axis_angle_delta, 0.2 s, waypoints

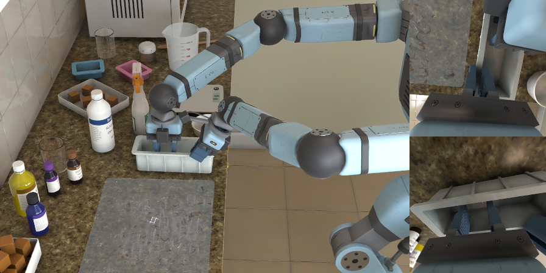R 787 -140 965, 0 0 -100, -98 18 0, 36. L 700 -88 981, 53 -10 -84, -18 -98 0, 11. Camera 796 1314 2032, -7 -81 -58, -100 9 -2

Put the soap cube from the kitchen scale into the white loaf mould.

right position: 0.0 0.0 4.0
left position: 0.0 0.0 0.0; rotation: -0.30 0.79 -0.54 0.1; gripper: 1.0
